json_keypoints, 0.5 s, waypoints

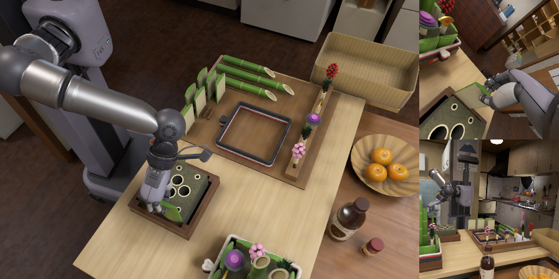R 497 -400 169, 0 0 -100, -13 -99 0, 6, tips 13 29 104, 20 49 105, 5 48 105, -9 35 47. Base. Camera 720 -624 851, -22 52 -83, 94 33 -4
{"arm": {"points": [497.1, -399.5, 288.8, 499.1, -387.0, 168.8, 495.8, -413.0, 168.9], "thumb": [13.0, 29.4, 103.7], "index": [20.3, 48.5, 104.7], "middle": [4.5, 48.0, 105.0], "ring": [-8.7, 35.4, 47.3]}, "base": [0.0, 0.0, 0.000]}

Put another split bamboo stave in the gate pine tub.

{"arm": {"points": [492.9, -393.2, 274.8, 492.6, -385.7, 154.6, 490.7, -405.6, 155.1], "thumb": [14.0, 41.9, 99.4], "index": [18.9, 41.5, 102.2], "middle": [4.4, 40.9, 101.9], "ring": [-8.7, 35.4, 47.2]}, "base": [-0.2, 0.4, 0.000]}
